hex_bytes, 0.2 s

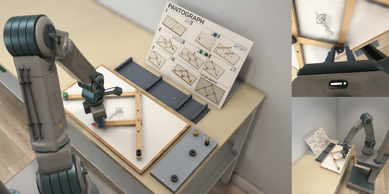R -195 1001 750, 0 100 0, 34 0 -94, 34. Camera 1853, -1 76 65, 100 2 0

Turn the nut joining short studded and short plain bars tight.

8047FC8057EB7F623EB1B
